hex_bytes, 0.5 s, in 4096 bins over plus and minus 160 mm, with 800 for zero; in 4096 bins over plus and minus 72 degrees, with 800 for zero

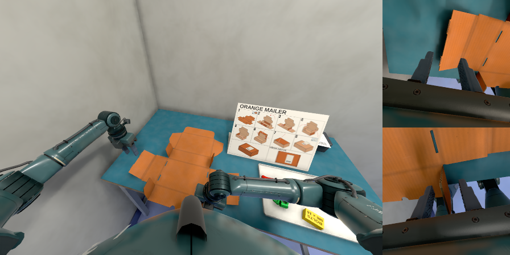R 52 586 179, -15 99 4, 95 16 -27, 45. L -300 522 395, 13 99 -3, 95 -13 -27, 45. Base. Head 0 42. Camera 629, 0 67 74, 100 0 0

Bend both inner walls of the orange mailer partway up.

A6668F58C74F80480A983800800800800800800967800800800800800
